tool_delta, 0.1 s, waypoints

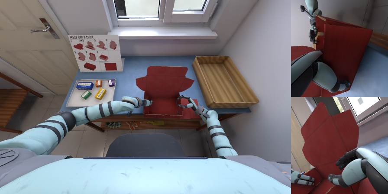R 223 577 290, -99 16 2, -2 -24 97, 27, tips 17 23 104, 18 63 105, 5 62 105. L 2 620 318, 0 81 59, -100 -2 3, 29, tips 13 -20 104, 17 -64 105, 3 -60 105. Base. Head 0 56. Camera 1410, 0 87 50, 100 0 0

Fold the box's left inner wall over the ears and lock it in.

R497498501501500499506t496494500i500500500m499499500 L499504500502500500479t501493499i500507500m500505499 B500500500 E502499
